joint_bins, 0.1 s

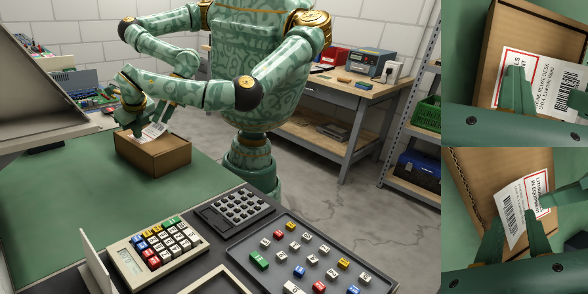R joints 88 19 -105 122 73 -106 48, 431 -25 109, 56 5 -82, 82 8 57, 26. L joints 71 8 -67 66 112 -103 1, 512 -25 85, -19 -37 -91, -97 -10 24, 0. Torso joints 323. Base. Camera 889 765 504, -60 -65 -47, -75 66 5

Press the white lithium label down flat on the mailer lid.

128 128 128 128 128 128 128 61 128 128 128 128 128 128 128 0 128 128 128 128
